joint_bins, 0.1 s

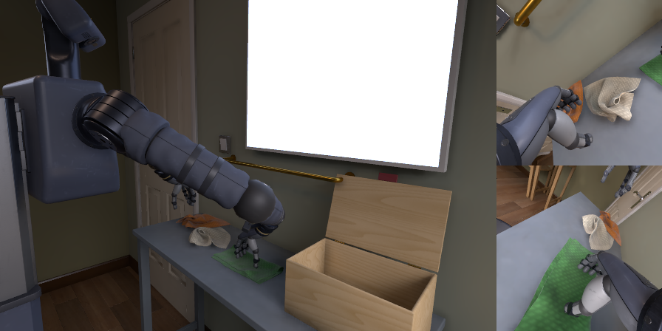R joints 45 45 -71 74 104 -51 -74, 511 -215 18, 0 2 -100, 14 99 2, 75, tips 15 2 124, 21 91 125, 4 91 125, -13 92 121, -28 94 108. L joints 76 44 -103 116 33 -65 82, 504 130 153, 0 0 -100, -99 13 0, 62, tips 15 -8 124, 21 -85 125, 4 -85 125, -13 -86 121, -28 -89 109. Torso joints 801. Camera -224 -815 506, 77 62 -15, 63 -77 1

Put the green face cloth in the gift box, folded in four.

128 127 128 127 128 128 127 199 128 128 128 128 128 128 128 128 128 128 128 128 128 128 128 128 128 128 128 128 128 128 165 128 128 128 128 128 128 128 128 128 128 128 128 128 128 128 128
